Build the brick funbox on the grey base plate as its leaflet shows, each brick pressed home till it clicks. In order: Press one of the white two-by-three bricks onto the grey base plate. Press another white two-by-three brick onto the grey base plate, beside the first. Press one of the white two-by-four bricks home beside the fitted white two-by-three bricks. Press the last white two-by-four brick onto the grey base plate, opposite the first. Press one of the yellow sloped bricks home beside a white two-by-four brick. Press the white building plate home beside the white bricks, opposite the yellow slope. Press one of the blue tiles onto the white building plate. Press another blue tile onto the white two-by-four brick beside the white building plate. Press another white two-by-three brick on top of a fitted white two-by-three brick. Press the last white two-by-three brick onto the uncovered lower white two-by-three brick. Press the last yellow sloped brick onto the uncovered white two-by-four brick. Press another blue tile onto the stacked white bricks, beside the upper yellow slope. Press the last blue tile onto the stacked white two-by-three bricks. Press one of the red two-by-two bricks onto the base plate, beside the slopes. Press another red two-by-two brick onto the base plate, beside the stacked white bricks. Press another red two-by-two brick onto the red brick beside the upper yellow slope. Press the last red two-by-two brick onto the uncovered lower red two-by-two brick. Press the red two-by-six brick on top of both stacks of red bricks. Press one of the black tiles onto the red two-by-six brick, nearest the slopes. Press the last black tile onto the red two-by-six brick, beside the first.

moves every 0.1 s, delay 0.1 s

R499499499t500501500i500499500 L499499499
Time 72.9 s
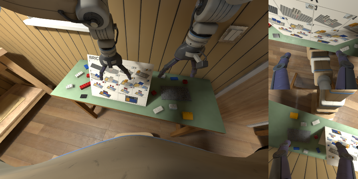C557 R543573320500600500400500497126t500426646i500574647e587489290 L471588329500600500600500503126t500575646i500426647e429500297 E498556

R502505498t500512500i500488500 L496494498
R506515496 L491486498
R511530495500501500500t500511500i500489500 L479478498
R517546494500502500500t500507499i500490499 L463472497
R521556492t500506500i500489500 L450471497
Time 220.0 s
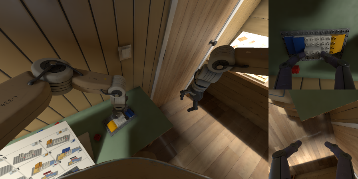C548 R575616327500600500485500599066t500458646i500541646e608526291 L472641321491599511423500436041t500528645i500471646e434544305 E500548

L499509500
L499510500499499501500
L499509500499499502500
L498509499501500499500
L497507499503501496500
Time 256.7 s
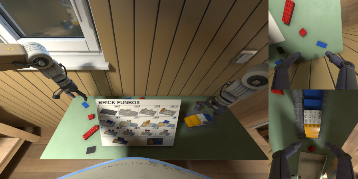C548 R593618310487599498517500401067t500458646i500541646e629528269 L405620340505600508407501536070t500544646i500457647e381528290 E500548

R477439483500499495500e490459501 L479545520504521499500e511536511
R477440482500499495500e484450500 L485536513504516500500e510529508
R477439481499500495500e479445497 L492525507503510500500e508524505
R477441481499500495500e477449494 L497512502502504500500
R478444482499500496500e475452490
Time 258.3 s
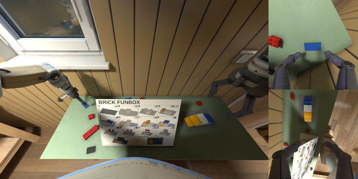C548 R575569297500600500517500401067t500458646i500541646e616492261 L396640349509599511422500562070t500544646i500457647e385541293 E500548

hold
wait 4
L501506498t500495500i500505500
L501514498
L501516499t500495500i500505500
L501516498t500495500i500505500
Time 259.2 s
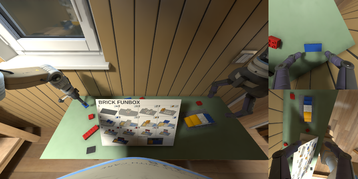C548 R575569297500600500517500402067t500458646i500541646e616492261 L397644349509599511422500562063t500540646i500460647e387545294 E500548

L501512498500501500500t500495500i500505500
L500507499t500495500i500505500
Lt500495500i500505500
L500499498t500495500i500505500
Lt500495500i500505500
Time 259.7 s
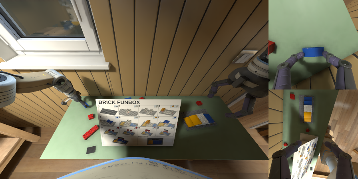C548 R575569297500600500517500402067t500458646i500541646e616492261 L397649348509599510422500563050t500533646i500466647e389548294 E500548

Lt500495500i500505500
Lt500495500i500505500
Lt500499500i500503500
Lt500495499i500508498
Lt500492498i500513497
Lt500491497i500515496
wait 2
L500495499
L500489499
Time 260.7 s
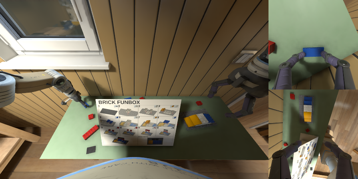C548 R575569297500600500517500402067t500458646i500541646e616492261 L397648348509599511422500563044t500530646i500469647e388547294 E500548

L500483499
L503479498
L512476496
L524475492
L540478488
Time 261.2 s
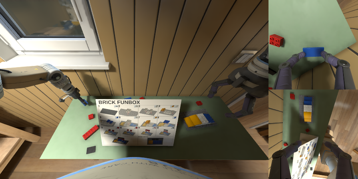C548 R575569297500600500517500402067t500458646i500541646e616492261 L400639348509599511422500563044t500530646i500469647e386542293 E500548

L552482485
L559485483e516490511
L560487483e521494513
L558489483e525496515
L552492484
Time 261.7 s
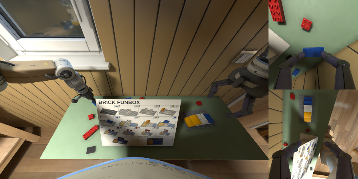C548 R575569297500600500517500402067t500458646i500541646e616492261 L432631339508599511422500563044t500530646i500469647e392536298 E500548

L540493488
L527495491
R499498499 L514497495
hold
hold
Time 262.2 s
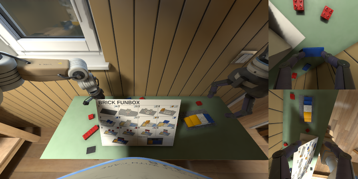C548 R575569297500600500517500401067t500458646i500541646e616492262 L445629336509599511422500563044t500530646i500469647e399536301 E500548

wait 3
L499499499
hold
hold
B501496495
B502484482
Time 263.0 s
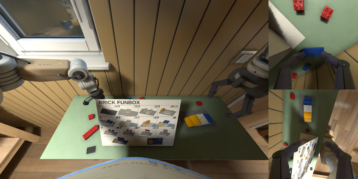C548 R575569297501600500517500401067t500458646i500541646e617492262 L445629336509599511422500563044t500530646i500469647e400536301 E500548

B503469466
B504457453
B504449444
L501498499 B504447442
B504454448
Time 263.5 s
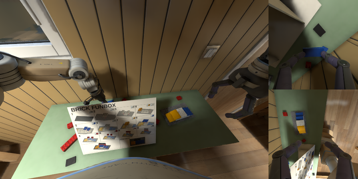C548 R575570297500600500517500401067t500458646i500541646e615492261 L445629335509599511422500563044t500530646i500469647e398536300 E500548

B504464460
B502480478
B502489487
B506485482
B511472468
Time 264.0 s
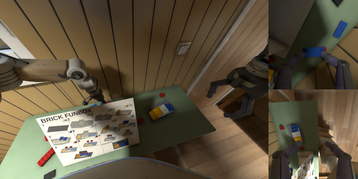C548 R574569297501600500518500402067t500458646i500541646e617492263 L445629336510599511422501563044t500530646i500469647e400536301 E500548

L508498501500500501500 B514459454
B517451445
B518449442
B517453445
B514462456
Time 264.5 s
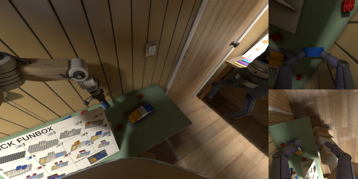C548 R574570296500600500517500402067t500458646i500541646e614492261 L445629335508599511422500563044t500530646i500469647e398536300 E500548

B509474471
L496499498 B503489488
hold
hold
hold
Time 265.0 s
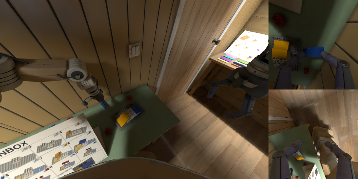C548 R574569297501600500517500402067t500458646i500541646e616492262 L444629336509599511422500563044t500530646i500469647e399536301 E500548

hold
hold
hold
hold
hold
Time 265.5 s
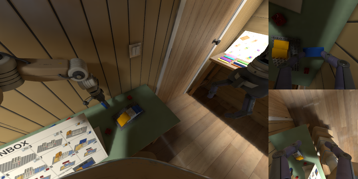C548 R575569297500600500517500401067t500458646i500541646e616492261 L445629336509599511422500563044t500530646i500469647e399536301 E500548

hold
L508497496500501500500
L518495493500503500500
L532495489500505500500
L544496485500506500500
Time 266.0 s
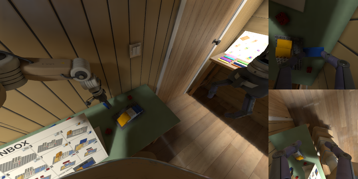C548 R575569297500600500517500401067t500458646i500541646e616492262 L453628333509599510425500566044t500530646i500469647e404535302 E500548

L551498482500507500500
L553500482500507500500
L551504483500507499500
L546508484500506499500
L532512488501505500500e533509500
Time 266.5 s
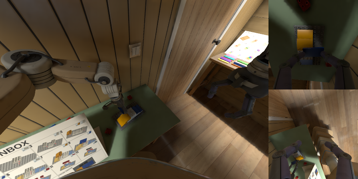C548 R575569297500600500517500402067t500458646i500541646e616492262 L480630325510599509434500575044t500530646i500469647e426539306 E500548

L517513493501504500500e520507499
L505508496
L500502498
hold
hold
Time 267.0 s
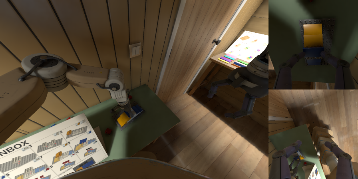C548 R575569297500600500517500402067t500458646i500541646e615492262 L485634323511599509436500577044t500530646i500469647e431541305 E500548

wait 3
L498500499
L498501499
L498503499
L499505499
L499505499
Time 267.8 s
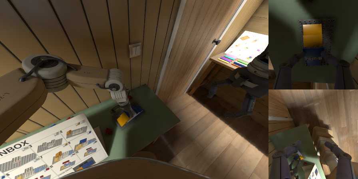C548 R575569297500600500517500402067t500458646i500541646e615492262 L485635323511599509436500577044t500530646i500469647e431542305 E500548

L499504499
hold
hold
hold
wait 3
L499497498
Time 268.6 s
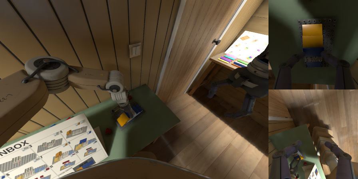C548 R575569297500600500517500401067t500458646i500541646e615492262 L485637323511599509436500577044t500530646i500469647e431543305 E500548

L499496498
hold
hold
L500500498
L500501498
L499501499
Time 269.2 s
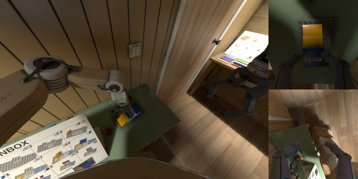C548 R575569297500600500517500402067t500458646i500541646e616492262 L485637323511599509436500577044t500530646i500469647e431543305 E500548

hold
hold
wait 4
L499502499
L499505499
L499508499
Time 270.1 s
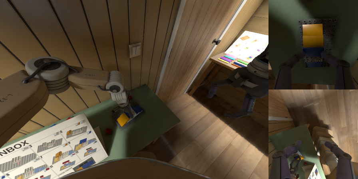C548 R575569297500600500517500402067t500458646i500541646e615492262 L485637323511599509436500577044t500530646i500469647e431543305 E500548

L499510499
L499511499501499501500
L499510499502499502500
L499510499499500500500
L498509500496500498500
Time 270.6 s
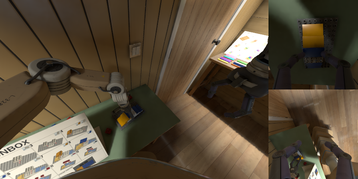C548 R575569297500600500517500402067t500458646i500541646e615492263 L485639324510599510436498577045t500531645i500469645e432544306 E500548

L498504500498500499500
L499499498501500501500
L499498498502499501500
L499498498
hold
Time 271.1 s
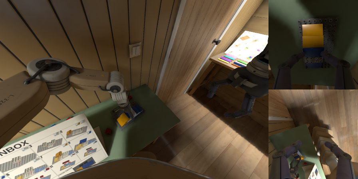C548 R575569297500600500517500401067t500458646i500541646e615492262 L485638323511599509436500577044t500530646i500469646e431544305 E500548

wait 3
Lt500492499i500512498
L499498499t500501500i500502500
L499497499t500510500i500491500
L499496499t500514500i500487500
L499493499i500487500
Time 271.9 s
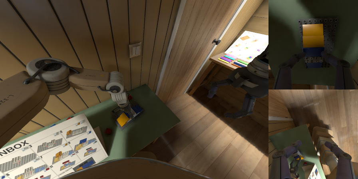C548 R575569297500600500517500402067t500458646i500541646e615492261 L485638323511599509436500577051t500535646i500467646e431543305 E500548

L499490499
L499488499i500497500
L497487499
L483491500500498500500
L466496502500496500500
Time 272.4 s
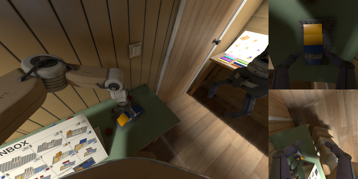C548 R575569297500600500517500402067t500458646i500541646e615492262 L484633323511599509435500576071t500544646i500457647e427540306 E500548

L451499503500491499500e456497498
L442500502500487499500e449497494
L438500500501484499500e445498489
L439500497501481499500e448499485
L439500494501477499500
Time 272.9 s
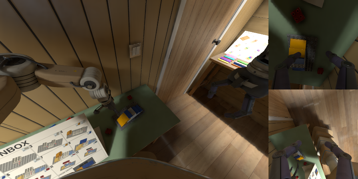C548 R575570297500600500517500402067t500458646i500541646e616492261 L455633324510599513420500560071t500544646i500457647e400539301 E500548

L439499492501475500500
L438500488501473500500
L441500486502472500500
L441500484502471500500
L441500483502471500500e465498465
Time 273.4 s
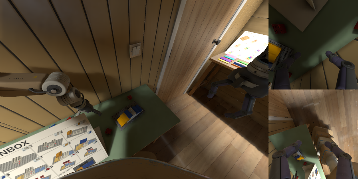C548 R575569297500600500517500401067t500458646i500541646e616492262 L422633319503598519401500514071t500544646i500457647e374540284 E500548

L442500483502472500500
L442499483502471501500
L441499483502472501500
L442499483502474501500
L442500483501477501500
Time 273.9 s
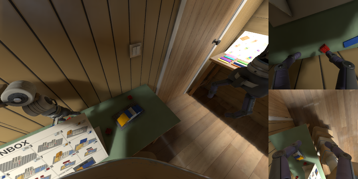C548 R575569297500600500517500402067t500458646i500541646e616492262 L390633311492597522408501462071t500544646i500457647e359540262 E500548

L442502483501479501500
L444505484501482501500
L447508484501485502500
L462511488501490502500
L478513493500494501500
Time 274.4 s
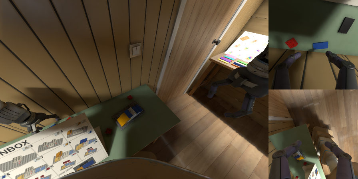C548 R575569297500600500517500402067t500458646i500541646e616492262 L360637302483597519426500433071t500544646i500457647e354541246 E500548

L491508497500497501500
L498501499
hold
hold
hold
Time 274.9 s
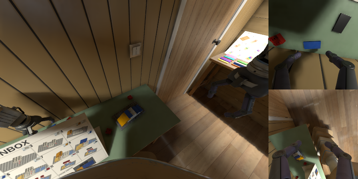C548 R575569297500600500517500401067t500458646i500541646e616492262 L356640301482597518429500430071t500544646i500457647e354541246 E500548

hold
L502498500
L503498500
hold
hold
hold
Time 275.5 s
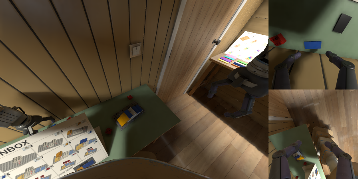C548 R575569297500600500517500402067t500458646i500541646e616492262 L357640301482597518429500430071t500544646i500457647e354541246 E500548

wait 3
L501506499t500495500i500505500
L502514499501499500500
L502517499t500495500i500505500
L501515499t500495500i500505500e503502512
L501512499t500495500i500505500e503501511
